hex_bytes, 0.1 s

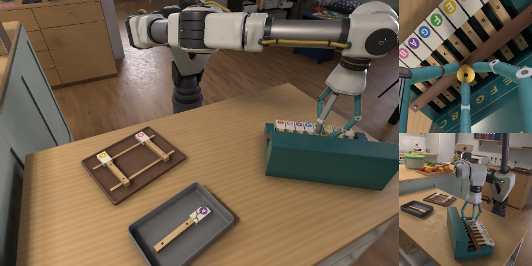R 347 448 523, -1 100 0, 17 0 -99, 23, tips 0 -17 199, 16 9 199, -16 9 199. Base. Camera 536, 0 65 76, 100 0 0

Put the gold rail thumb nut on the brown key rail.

7F57FE825800800800F42800800800800800800800800800800800800
